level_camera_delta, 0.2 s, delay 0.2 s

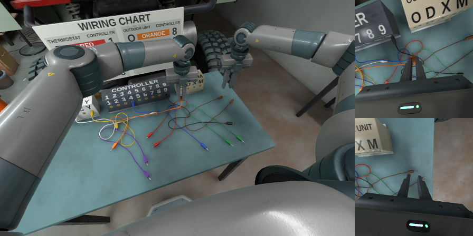R 259 538 587, 0 100 0, 100 0 8, 25. L 17 547 507, 0 100 0, 99 0 17, 11. Base. Camera 633, 0 82 58, 100 0 0

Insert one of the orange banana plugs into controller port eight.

R490509498500583500500 L408513521502485501489 B500500500
